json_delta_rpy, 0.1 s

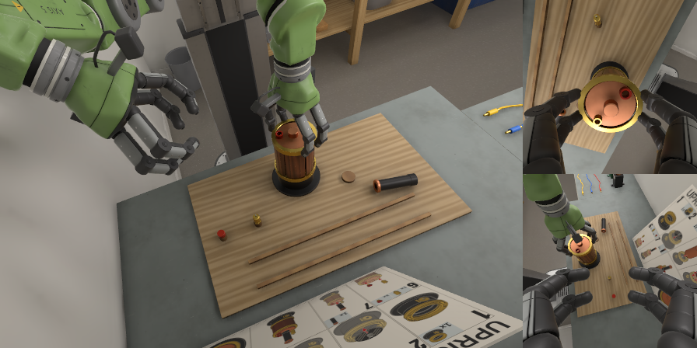R 571 -187 331, 13 60 -79, 98 -21 0, 49, tips 18 -33 131, 18 32 131, -18 32 132, -18 -33 132. L 493 -1 167, 0 -2 -100, -94 -34 1, 82, tips 19 50 146, 18 -48 147, -18 -48 147, -18 50 146. Base. Camera 880 -155 620, -58 10 -81, 35 93 -13

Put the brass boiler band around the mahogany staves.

{"left": {"position": {"x": 0.1, "y": 0.3, "z": -2.6}, "grip": 0.53}}
